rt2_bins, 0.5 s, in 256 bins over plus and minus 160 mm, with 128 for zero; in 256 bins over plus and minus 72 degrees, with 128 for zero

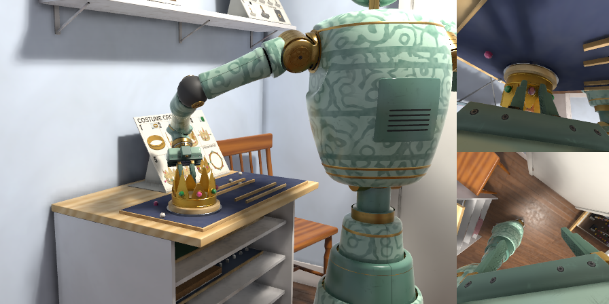R 351 -447 370, 0 0 -100, 0 -100 0, 110. L 238 527 77, -65 -6 -76, 9 -100 0, 25. Base. Camera -1296 723 438, 96 -21 -17, -21 -98 0

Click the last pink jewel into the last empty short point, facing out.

0 128 128 128 128 128 128 0 142 133 143 138 129 137 198 128 128 128
